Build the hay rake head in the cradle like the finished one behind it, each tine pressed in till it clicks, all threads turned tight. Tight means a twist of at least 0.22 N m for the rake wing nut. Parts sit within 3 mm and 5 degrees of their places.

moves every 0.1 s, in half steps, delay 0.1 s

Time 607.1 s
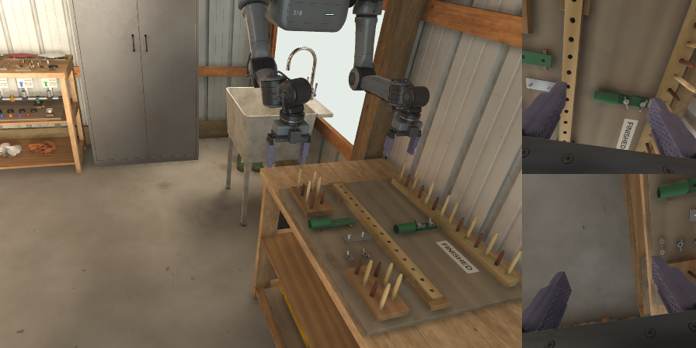C530 R527631493500600500595500530094e507588577 L637647557500600500595500530094e614604644

hold
B500498496
B500494487
B500487474
B500480462
B501475451
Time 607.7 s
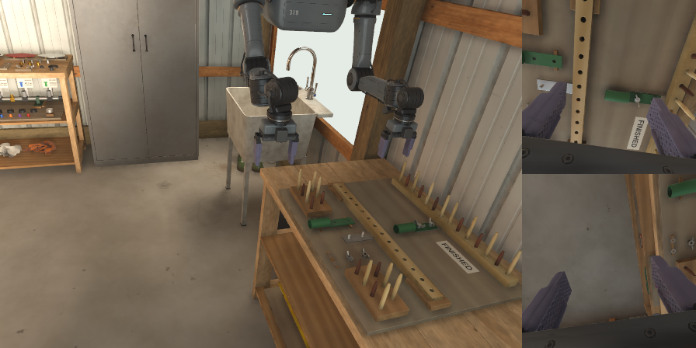C530 R515631493500600500597500524094e501588578 L628647551500600500597500525094e611604640

B502470442
B504466435
B506464429
B508463426
B510463426
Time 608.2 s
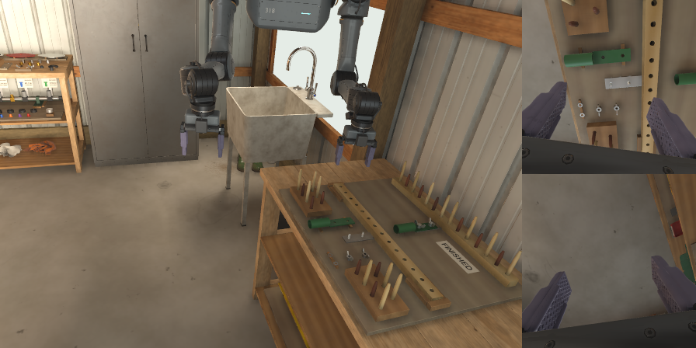C530 R459631499500600500600500500094e469588585 L583647528500600500600500500094e590604620

B510463428
B509465432
B509469438
B508474446
B506478456
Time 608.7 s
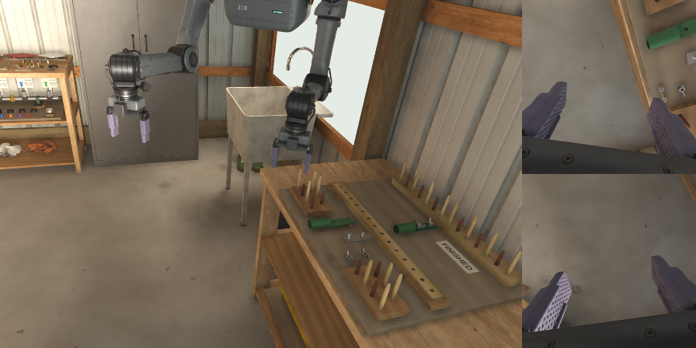C530 R402631518500600500597500474094e434588598 L530647513500600500597500474094e560603600

B505484467
B503490480
B501496492
hold
hold
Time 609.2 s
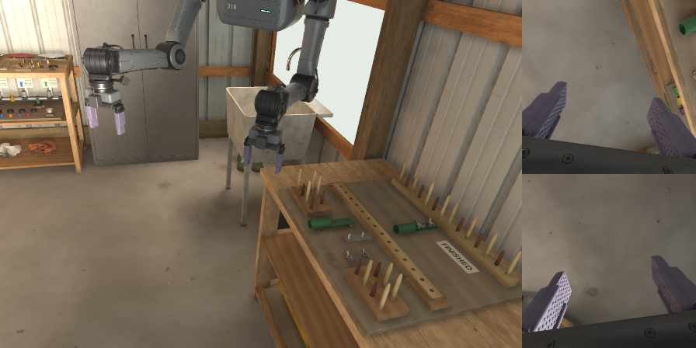C530 R385631527500600500594500465094e421588606 L512647511500600500594500466094e546603594

hold
hold
R500500500 E501500
E513499
E536498
E566497
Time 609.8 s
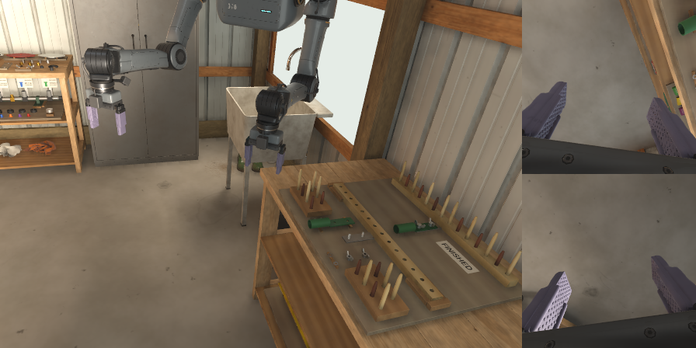C530 R386631527500600500594500466094e421588606 L512647511500600500594500466094e547604594

E595495
E621494
E642493
E655492
E660492
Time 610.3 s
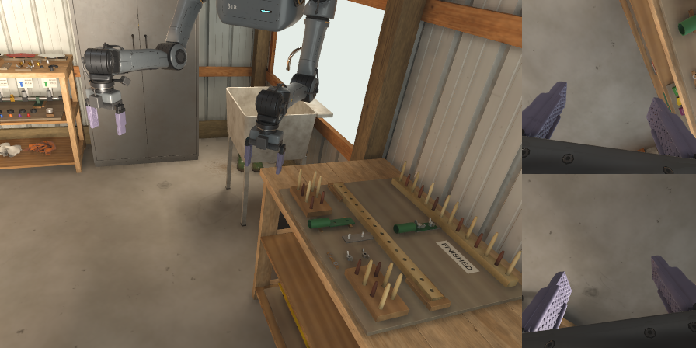C530 R386631527500600500594500466094e421588606 L512647511500600500594500466094e546604594

E657492
E646493
E628494
E603495
E573496
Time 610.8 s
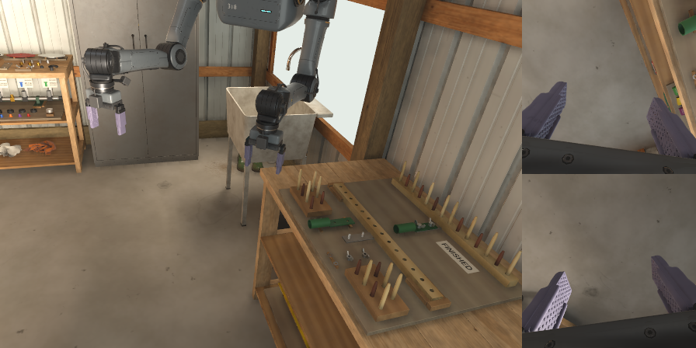C530 R386631527500600500594500466094e421588606 L512647511500600500594500466094e546604594

E542498
hold
hold
hold
hold
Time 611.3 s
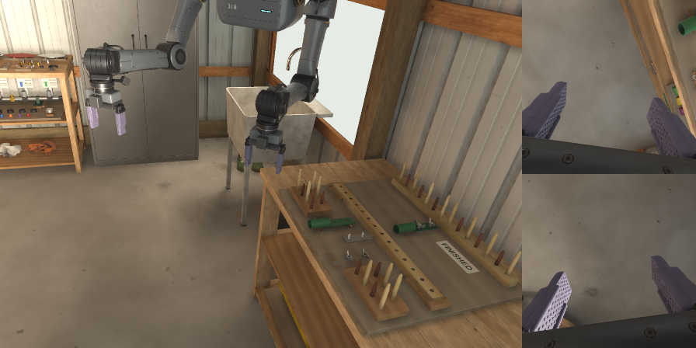C530 R386631527500600500594500466094e421588606 L512647511500600500594500466094e546604594

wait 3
R500506500e500508500 L500506500e500506500
R500518500e500518500 L500518500e500518500
R500530500e500530500 L500530500e500530500
R500538500e500538500 L500538500e500538500
R500548500e498542501 L500546500e500542500
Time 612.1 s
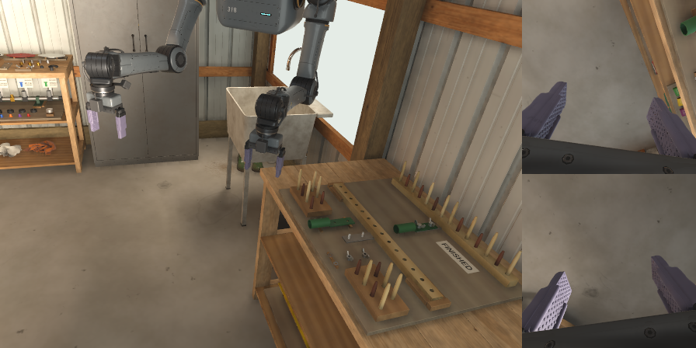C530 R386635527500600500594500466094e421592606 L512651511500600500594500466094e546607594

R500554500e497542502 L500552500e501542502
R500546500e498542501 L500548500e501540502
R500540500e501540502 L500540500e500540500
R500540500e500540500 L500538500e500540500
R501538502e502540499 L500538500e500540500
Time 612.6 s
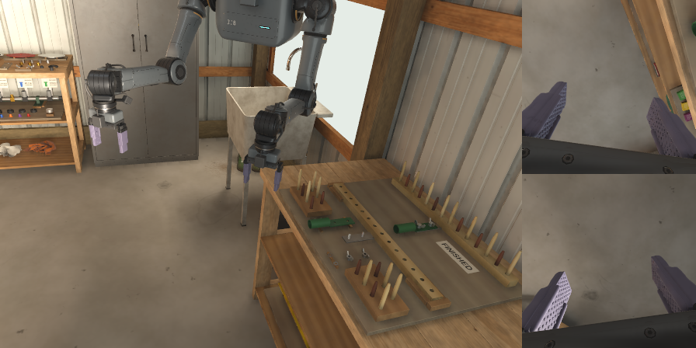C530 R386648527500600500594500466094e420603607 L512664511500600500594500466094e547619594

R500536500e502540499 L500538500e500540500
R500538500e500540500 L500538500e500540500
R500540500e500540500 L500540500e500540500
R500540500e500540500 L500540500e500540500
R500540500e500540500 L500540500e500540500
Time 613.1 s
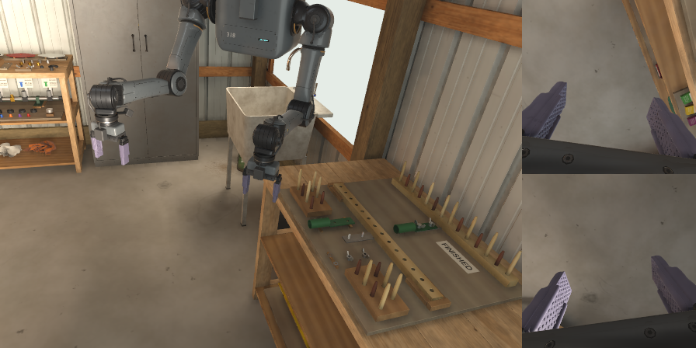C530 R386659527500600500594500466094e421615607 L512675511500600500594500466094e547630594

R500540500e500540500 L500540500e500540500
R500540500e500540500 L500538500e500540500
R500538500e500540500 L500538500e500540500
R500538500e500540500 L500538500e500540500
R500534500e502540499 L500534500e500540500
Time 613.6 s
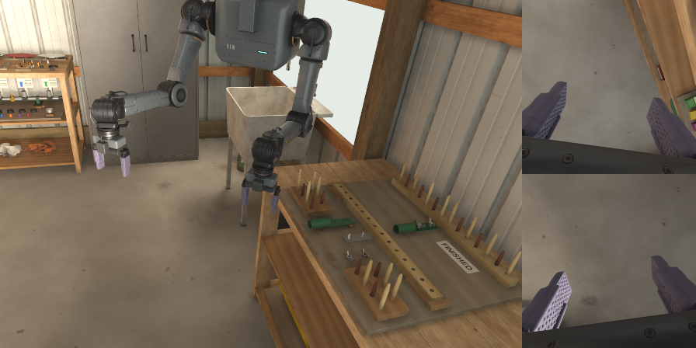C530 R386670527500600500594500465094e421626607 L512686511500600500594500466094e547641594

R500526500e504536495 L500526500e499538498
R500512500e502520496 L500514500e499522498
hold
hold
hold
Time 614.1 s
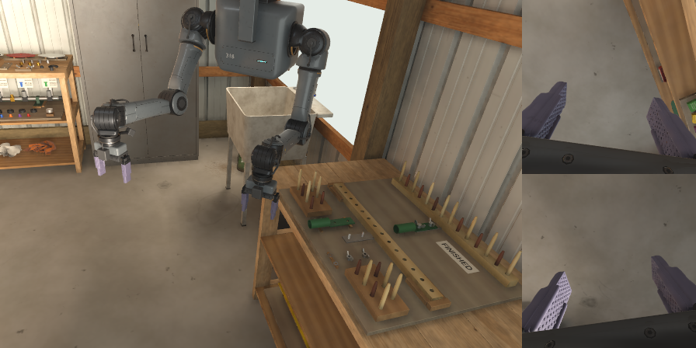C530 R386676527500600500594500466094e421633606 L512691511500600500594500466094e546648594

hold
R500502500 L511502502500488500462
L525502505500474500500
L546502509500454500500
L562504512500436500500
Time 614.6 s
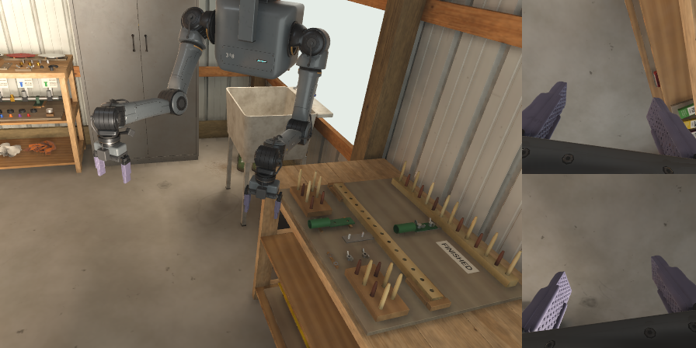C530 R386676527500600500594500466094e421633606 L516692512500600500598500480094e548649595

L570506517500428500500
L570506517500424500500
L574506515500424500500
L574504515502424499500
L572506516502424499500
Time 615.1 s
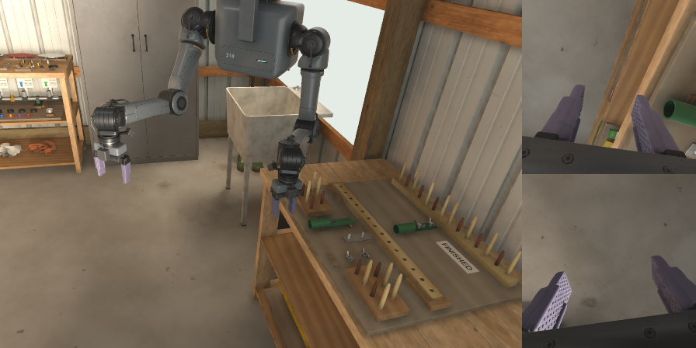C530 R386676527500600500594500466094e421633606 L535693516499600500587501549056e556650602

L572506516500424500500
L572506516500424500500
L572504516501424497500
L572504513501424497500
L574506515500424500500
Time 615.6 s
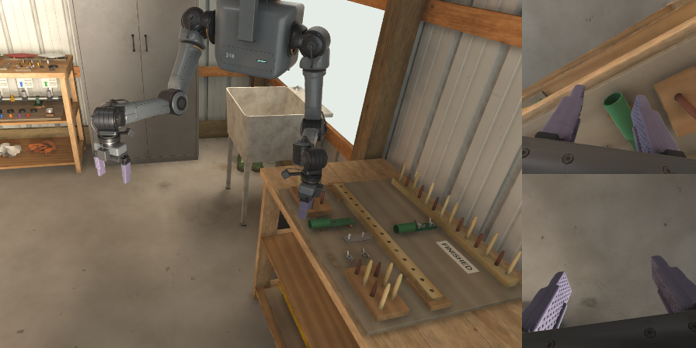C530 R386676527500600500594500466094e421633606 L556694521500600500531500595056e564650607

L569506515500426500500
L564504514500432500500
L550502511500450500500
L532502506502468499500
L514502503502484499500
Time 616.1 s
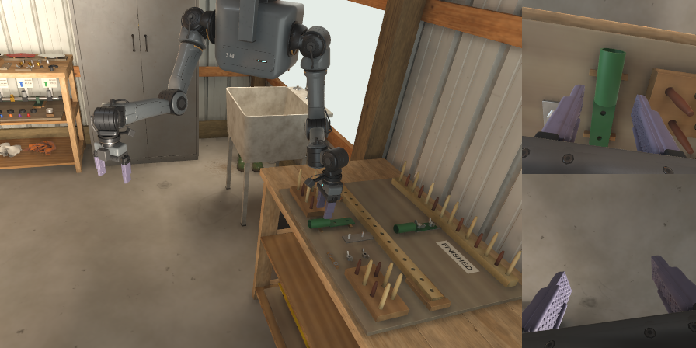C530 R386676527500600500594500466094e421633606 L572695525500600500471500596056e569650610

hold
L500500500
hold
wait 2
L500512500500502500500
L502526499500504500500
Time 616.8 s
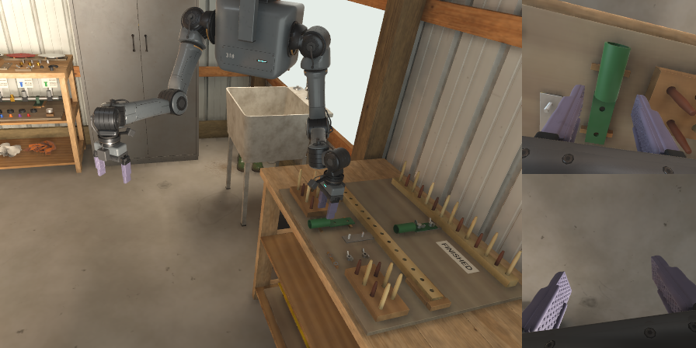C530 R386676527500600500594500466094e421633606 L573695525500600500467500594056e570649609

L500542500500504500500
L500552500
L500544500
L500528500
L502514499
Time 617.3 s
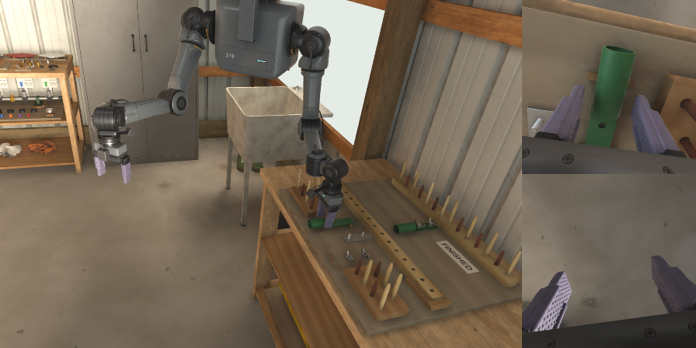C530 R386676527500600500594500466094e421633606 L573706525500600501469499595056e561651609

L500504500
hold
L500500500499500498460
L500500500500500500460
L500500500500500500460
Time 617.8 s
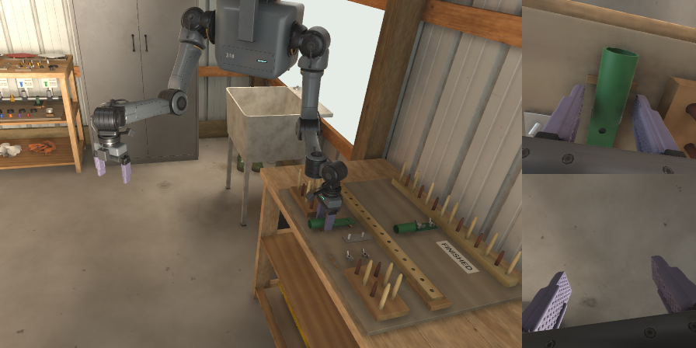C530 R386676527500600500594500466094e421633606 L574708525500600500469500595056e559651609

L500500500
L501500502500500500460
L501500502500500500490
L500496500500500500490
L500482500500500500490
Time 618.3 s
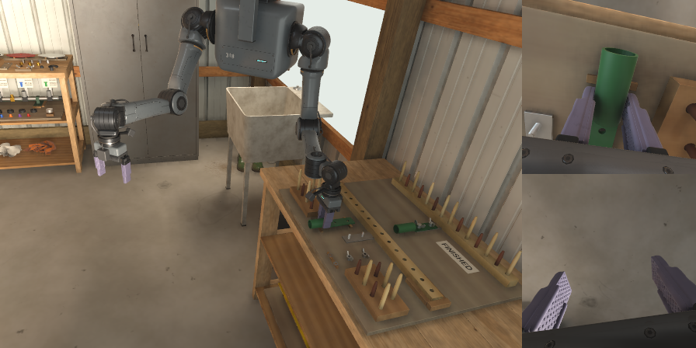C530 R386676527500600500594500466094e421633606 L574708525500600500469500595034e559651609

L503468493
L514468474
L525476453
L532486435
L536496427
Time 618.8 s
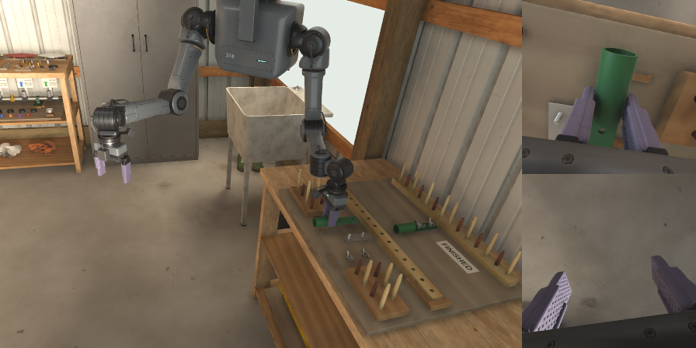C530 R386676527500600500594500466094e421633606 L577702518500600500470500595034e563650604

L531500437
L522498457
L513500480
L504502495
hold
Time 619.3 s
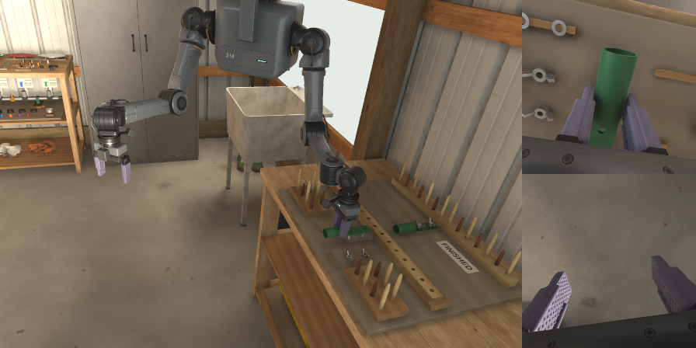C530 R386676527500600500594500466094e421633606 L584702506500600500470500595034e562647589

L500500500
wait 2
L499502498
L499506498500502500500
L500510500
L500514500
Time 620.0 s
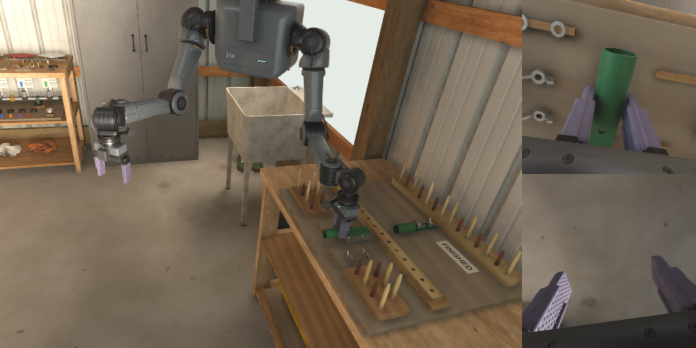C530 R386676527500600500594500466094e421633606 L583703506500600500470500595034e561647589

L500518500
L500520500
L500520500
L500516500
L502508499
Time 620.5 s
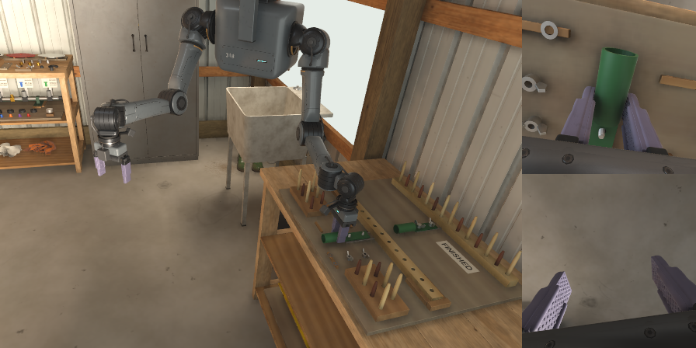C530 R386676527500600500594500466094e421633606 L583708506500600500470500595034e558647588

L500504500
hold
hold
L500506500500500500512
hold
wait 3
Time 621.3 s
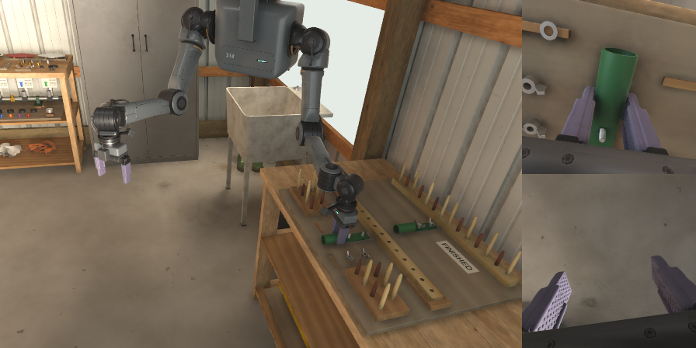C530 R386676527500600500594500466094e421633606 L583709505500600500470500595038e558647588

hold
L501488502
L501470502
L502454499500502500500
L500442496500508500500
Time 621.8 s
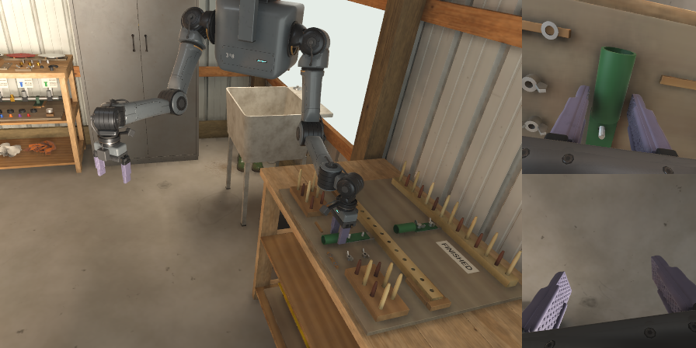C530 R386676527500600500594500466094e421633606 L583707506500600500470500595046e559647589

L494450490500524500497
L489476479500548500500
L485494465501572502500
L480500458500586500500
L481500455500594500497
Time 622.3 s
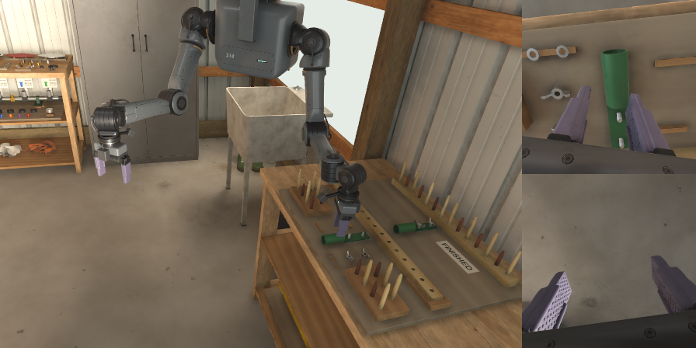C530 R386676527500600500594500466094e421633606 L581697501500600500506500600043e563646586

L479500456500596500500
L481498455498596501497
L481500455498594501500
L484500463500580500497
L488500474500556500500
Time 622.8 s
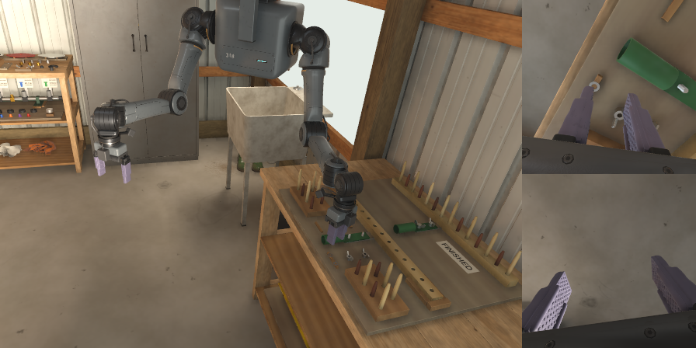C530 R386676527500600500594500466094e421633606 L576697488500600500583500556037e560643577

L494500487500532500497
hold
L500500500500502500497
hold
hold
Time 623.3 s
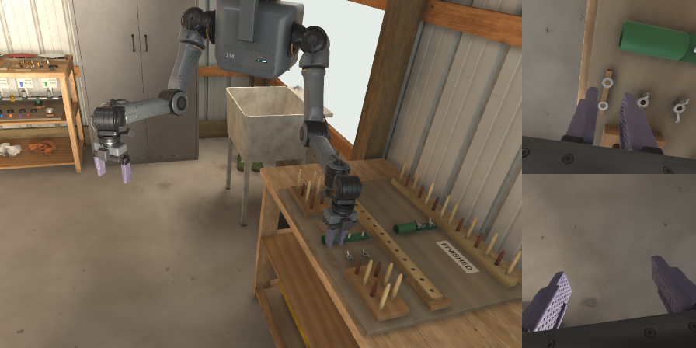C530 R386676527500600500594500466094e421633606 L574697485500600500595500530028e560641574

L498514501
L497530502
L496546500
L497554499
L500544500
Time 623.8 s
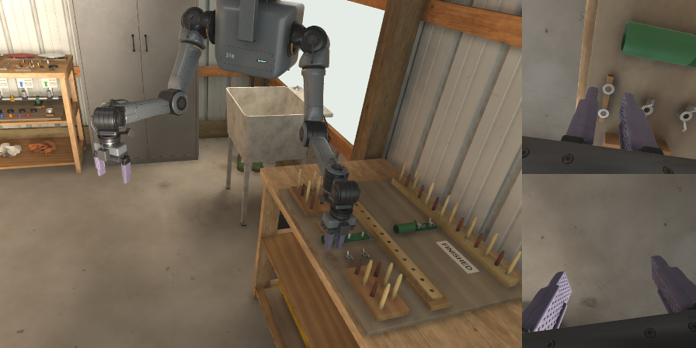C530 R386676527500600500594500466094e421633606 L574703485500600500595500530028e560641574

L503528501
L502514499
hold
hold
L498498501500500500497
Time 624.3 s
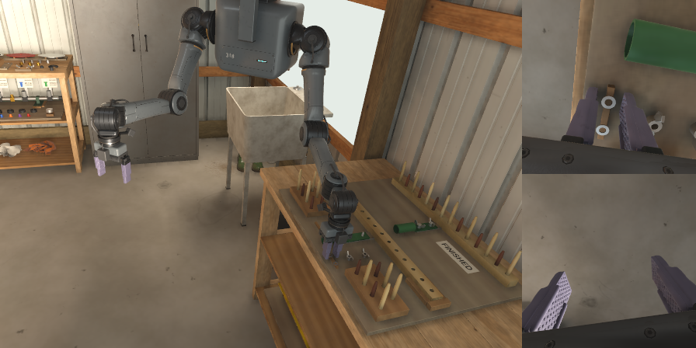C530 R386676527500600500594500466094e421633606 L574710485500600500595500530028e560640573

L498500501500500500496
hold
hold
hold
L500500500500500500497
